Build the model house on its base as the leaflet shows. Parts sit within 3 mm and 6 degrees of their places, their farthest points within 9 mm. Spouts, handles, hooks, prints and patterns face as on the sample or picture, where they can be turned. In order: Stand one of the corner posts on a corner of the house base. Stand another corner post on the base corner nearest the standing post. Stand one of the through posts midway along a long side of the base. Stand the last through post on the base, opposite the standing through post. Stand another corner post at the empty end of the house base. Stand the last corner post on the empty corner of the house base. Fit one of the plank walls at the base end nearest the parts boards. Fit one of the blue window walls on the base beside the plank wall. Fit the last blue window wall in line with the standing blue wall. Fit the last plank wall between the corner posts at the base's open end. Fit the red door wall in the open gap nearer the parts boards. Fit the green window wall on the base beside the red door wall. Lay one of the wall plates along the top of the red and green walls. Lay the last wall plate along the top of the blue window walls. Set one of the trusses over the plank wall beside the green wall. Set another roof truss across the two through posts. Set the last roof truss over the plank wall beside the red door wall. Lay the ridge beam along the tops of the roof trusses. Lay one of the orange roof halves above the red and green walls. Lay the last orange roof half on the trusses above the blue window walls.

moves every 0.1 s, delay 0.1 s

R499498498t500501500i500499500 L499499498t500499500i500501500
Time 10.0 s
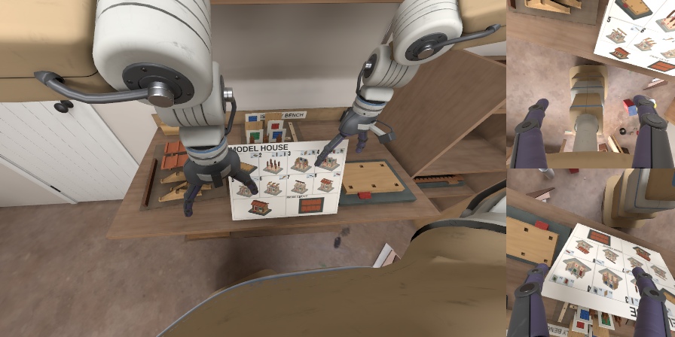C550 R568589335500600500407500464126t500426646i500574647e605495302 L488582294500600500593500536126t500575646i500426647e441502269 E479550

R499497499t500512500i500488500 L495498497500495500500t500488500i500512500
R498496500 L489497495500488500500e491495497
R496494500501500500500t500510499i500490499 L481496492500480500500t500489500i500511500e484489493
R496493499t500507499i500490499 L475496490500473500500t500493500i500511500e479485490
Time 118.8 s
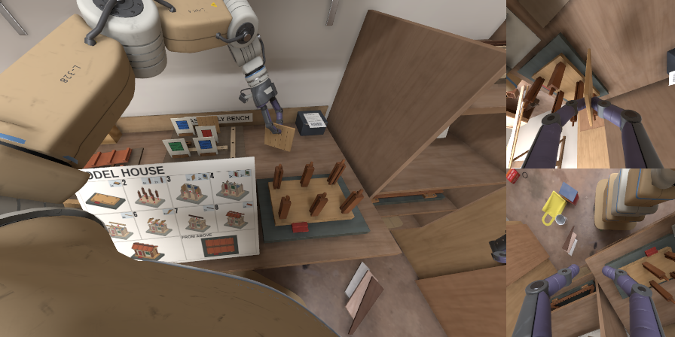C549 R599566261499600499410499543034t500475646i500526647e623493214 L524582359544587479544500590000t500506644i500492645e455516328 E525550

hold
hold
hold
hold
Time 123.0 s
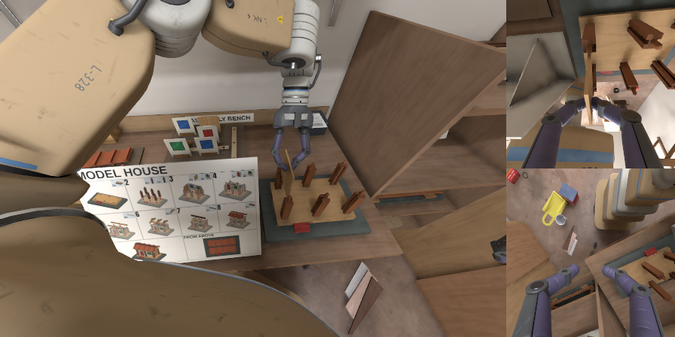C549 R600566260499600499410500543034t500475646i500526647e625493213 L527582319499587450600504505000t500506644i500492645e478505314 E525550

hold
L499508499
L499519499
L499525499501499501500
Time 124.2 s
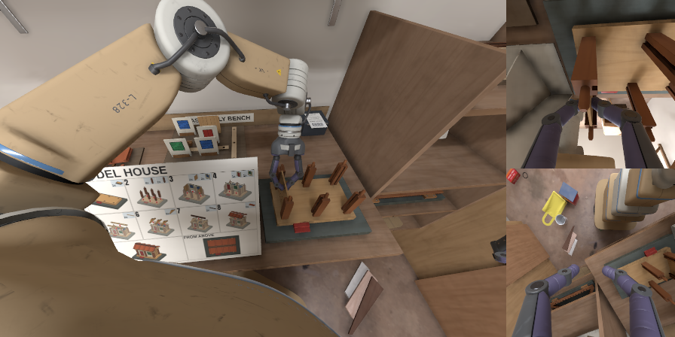C549 R600566260499600499410500543034t500475646i500526647e625493213 L528605319499587450600505506000t500506644i500492645e481519318 E525550

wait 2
Lt500483491i500530482
L498499499t500494497i500511495
L498498499t500501500i500499500
L499497499t500503500i500497500
L499489499t500504500i500496500
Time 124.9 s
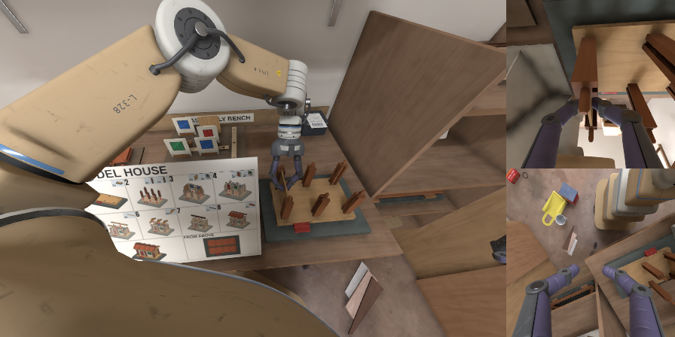C549 R600566261499600499410500543034t500475646i500526647e625493213 L528605319499587451600505506000t500508645i500491646e481519318 E525550

L498479499t500510500i500491500
L497473500t500509501i500491501
L496470503500498500500i500494501
L493468514502490500500i500498501
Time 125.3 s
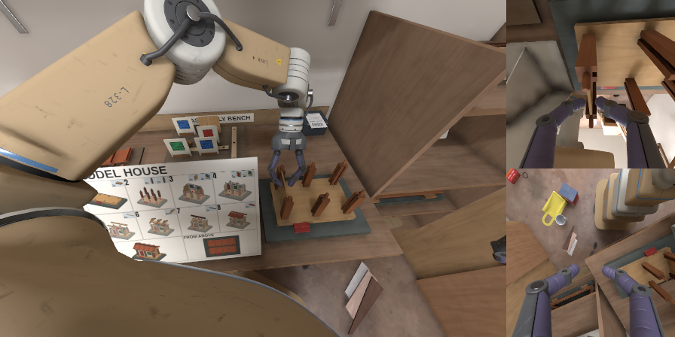C549 R600566260499600499410500543034t500475646i500526647e625493213 L527598319499587451600505507017t500517645i500483646e480515317 E525550

L488467526503482500500
L482475538503478500500t500501500
L477485545503476500500
L469493545504475501500
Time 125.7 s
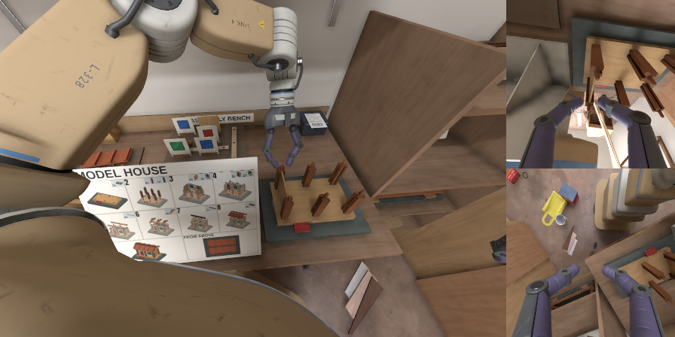C549 R600566261499600499410500543034t500475646i500526647e625493213 L524586330510589455596504528021t500519646i500481647e471508319 E525550

L463499541504475501500
L457503536504475502500
L454506532504475502500e459508513
L452508529504475502500e457511511
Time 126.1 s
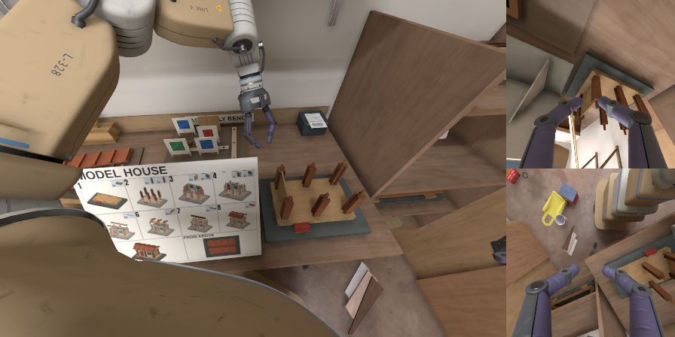C549 R600566260499600499410500543034t500475646i500526647e625493213 L510586348523591466579503562022t500520646i500481647e456507325 E525550

L451509526503475503500e458511507
L451509525503475504500e461511504
L451508526503475504500e465512502
L451506527503476504500
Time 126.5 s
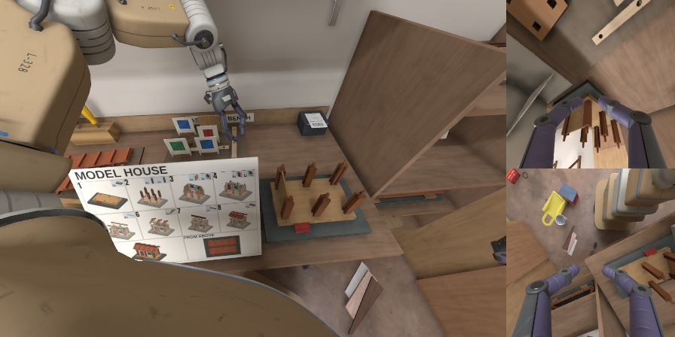C549 R600565260499600499410500543034t500475646i500526647e625493213 L490590361530593480550502586022t500520646i500481647e436512328 E525550

L451505528503475504500
L453504528502475504500
L455506527501476504500
L460512524501479504500
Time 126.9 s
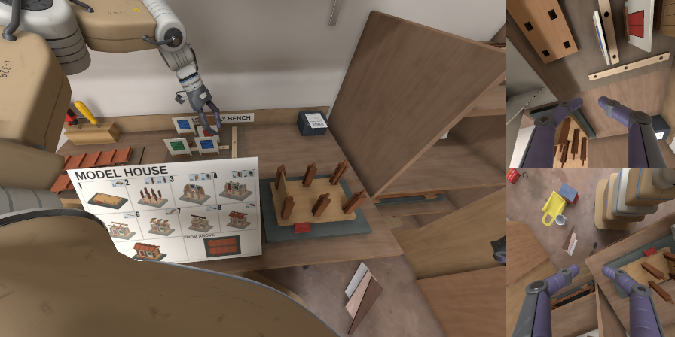C549 R600565260499600499410500543034t500475646i500526647e625493213 L469592374530595494516501599022t500520646i500481647e424515327 E525550

L468517519502483503500
L482520510501490502500
L492521503
L499513500
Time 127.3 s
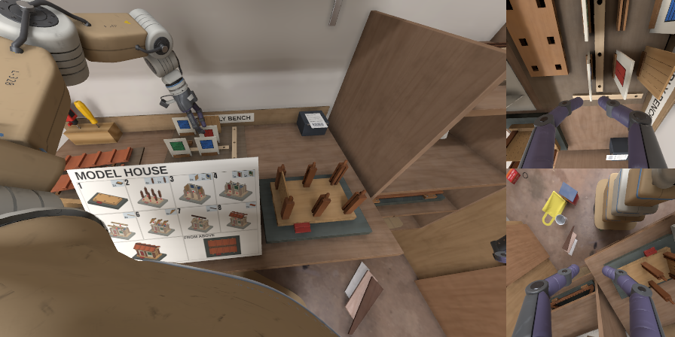C549 R600565260500600499410500543034t500475646i500526647e626493213 L456600382526596502491500600022t500520646i500481647e421520328 E525550

hold
L501498498
hold
L500500498
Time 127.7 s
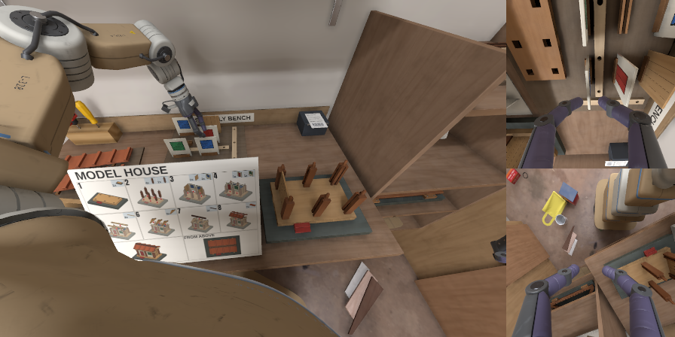C549 R600565260500600499410500543034t500475646i500526647e625493213 L455603383526597502491500600022t500520646i500481647e421522328 E525550

L501510496
L502520494
L501523495
L500519497
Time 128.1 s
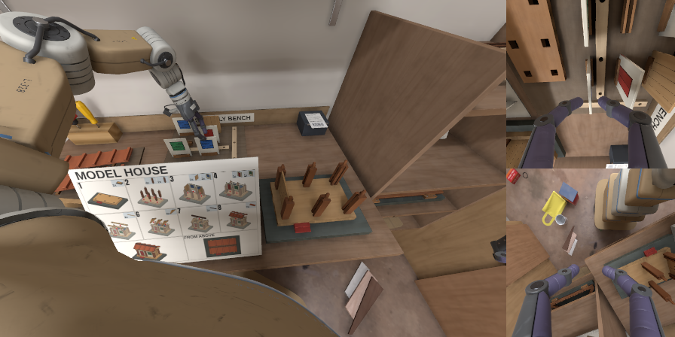C549 R600565260500600499410500543034t500475646i500526647e625493213 L456608382526597502491500600022t500520646i500481647e420525329 E525550

L500511499501500500500
hold
hold
hold
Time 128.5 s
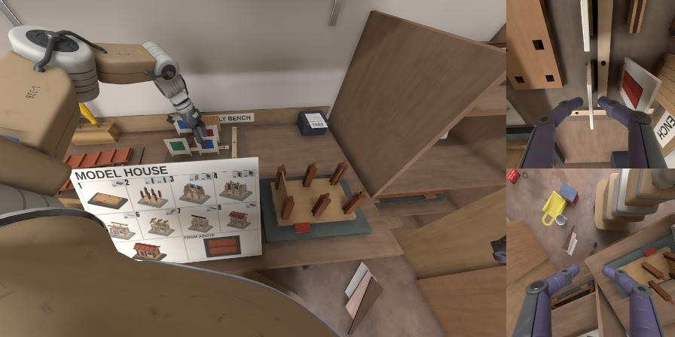C549 R600565260500600499410500543034t500475646i500526647e625493213 L456614382526597503491500600022t500520646i500481647e420528329 E525550

hold
L500498498
L501498497
hold
L501498498
hold
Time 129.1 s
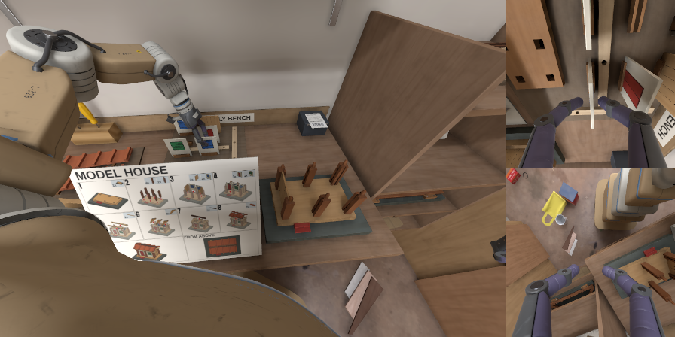C549 R600565260500600499410500543034t500475646i500526647e625493213 L456614381526597503491499600022t500520646i500481647e420528329 E525550

hold
Lt500496500i500506500
hold
Lt500496500i500506499
Lt500496500i500506499
Lt500496500i500505500
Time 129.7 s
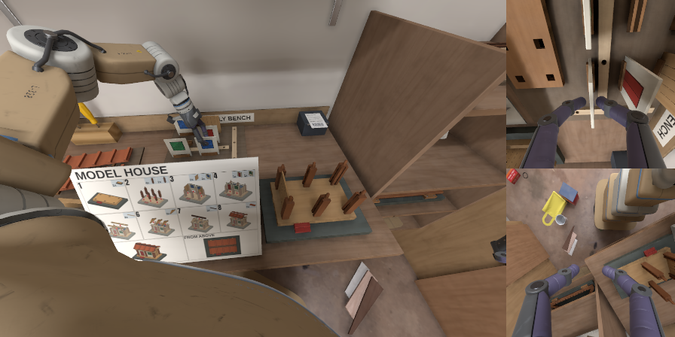C549 R600565260500600499410500543034t500475646i500526647e625493213 L456614381526597503491499600013t500516646i500486647e420528329 E525550

Lt500496500i500504500
Lt500496500i500504500
Lt500496500i500505500
Lt500498500i500502500
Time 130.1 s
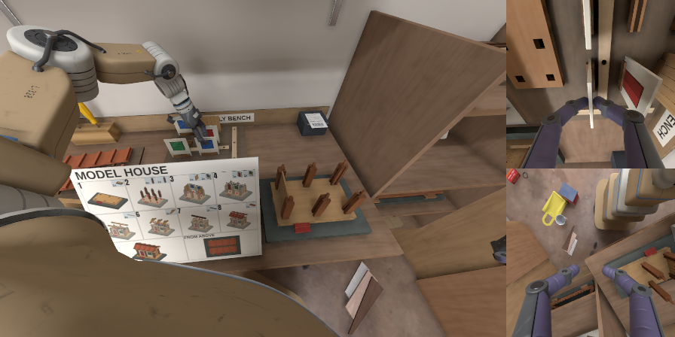C549 R600565260500600499410500543034t500475646i500526647e625493213 L456614381526597503491499600003t500511646i500491647e420528329 E525550

Lt500491496i500515493
Lt500481489i500529482
Lt500474483i500538472
L500497498t500475484i500536473
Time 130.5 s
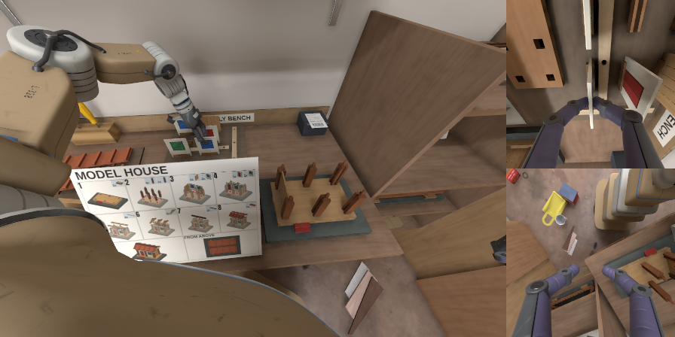C549 R600565260500600499410500543034t500475646i500526647e625493213 L456614381526597503491499600000t500509645i500493646e420528329 E525550

L500489498t500475485i500537474
L501481498
L507480495
L515484491
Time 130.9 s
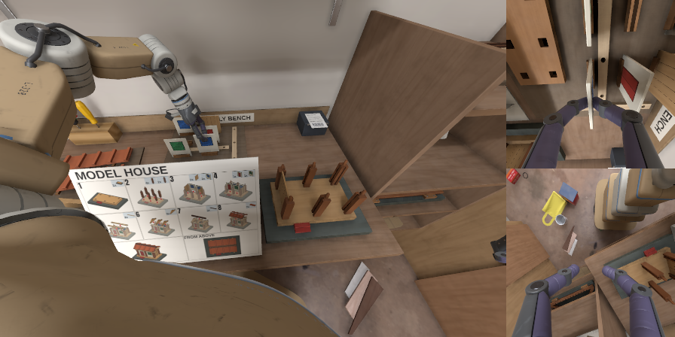C549 R600565260500600499410500543034t500475646i500526647e625493213 L457609381526597503491499600000t500508645i500493646e420526328 E525550

L526484485
L536482479
L542480476
L544479475
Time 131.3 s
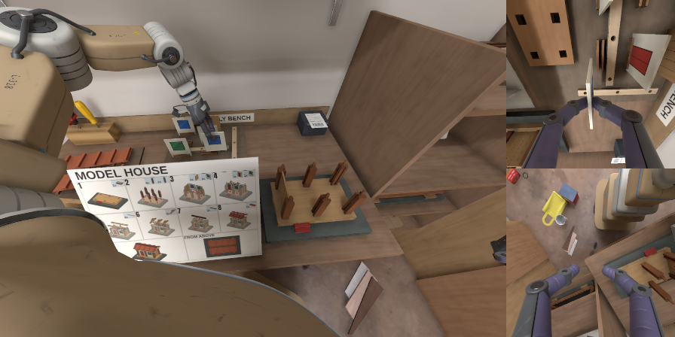C549 R600565260500600499410500543034t500475646i500526647e625493213 L469602375526597503491499600000t500508645i500493646e420522328 E525550

L543479477
L543478477
L543476477
L543475477
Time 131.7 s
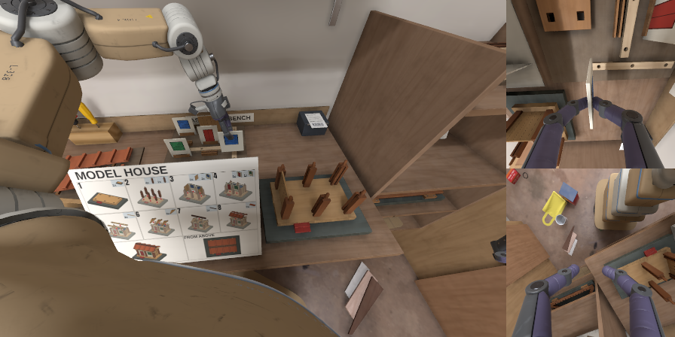C549 R600565260500600499410500543034t500475646i500526647e625493213 L487594365525597503491499600000t500508645i500493646e426518329 E525550

L542475478
L543475478
L543475477e536481494
L541477476499500500500e536480491
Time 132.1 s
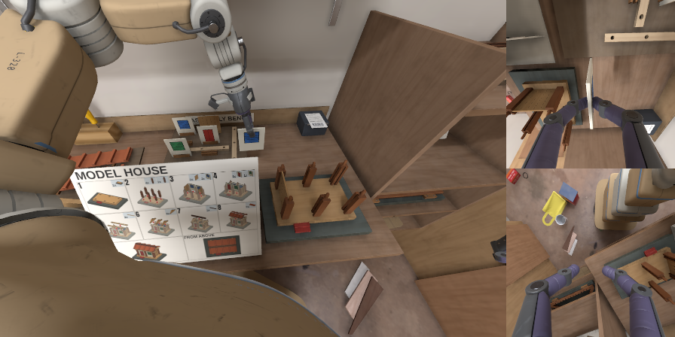C549 R600565260500600499410500543034t500475646i500526647e625493213 L505584357525597503491499600000t500508645i500493646e438512328 E525550

L541477474
L541479472
L540480470e535487486
L537483469e532485483
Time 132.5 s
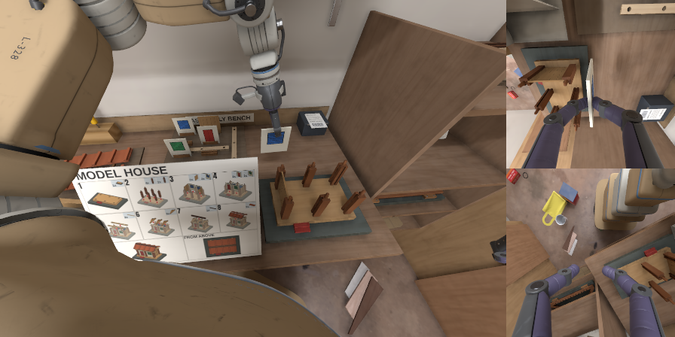C549 R600566260500600499410500543034t500475646i500526647e625493213 L523575346525597502491500600000t500508645i500493646e453505324 E525550

L534487471
L529492474
L519500482
L509506490
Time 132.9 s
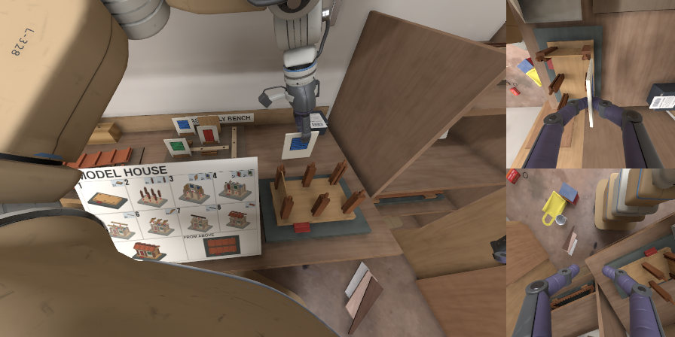C549 R600566261499600499410500543034t500475646i500526647e625493213 L537571334525597502491500600000t500508645i500493646e466500318 E525550

hold
L499501499
Li500537473
hold
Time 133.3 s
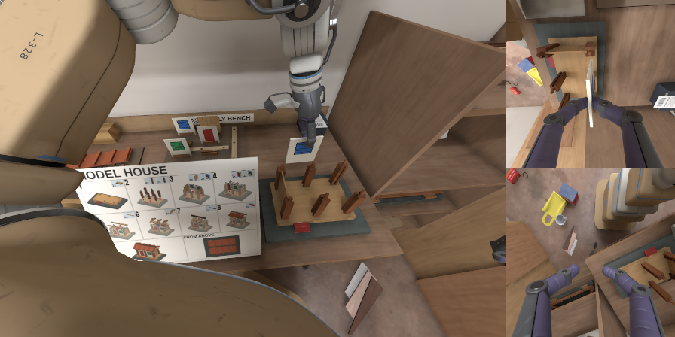C549 R600566261499600499410500543034t500475646i500526647e625493213 L539573333525597502491500600000t500508645i500493646e468501317 E525550

hold
hold
L497499500
L496499501
hold
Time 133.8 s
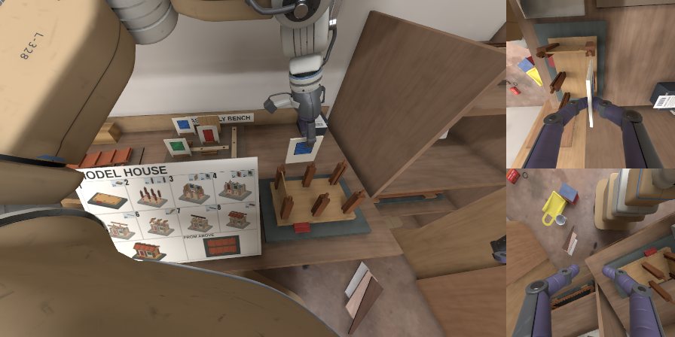C549 R600566261499600499410500543034t500475646i500526647e625493213 L539573333525597502491500600000t500508645i500493646e468502318 E525550

hold
hold
L499500499498501500500
L499502500496501501500
L499505501496500501500
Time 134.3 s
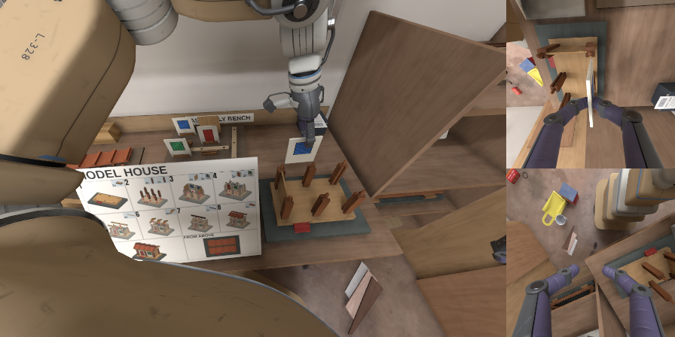C549 R600566261499600499410500543034t500475646i500526647e625493213 L539573333525597500492502600000t500508645i500493646e468502318 E525550

L499508500497500501500
L498510499
L498511499
L498511499
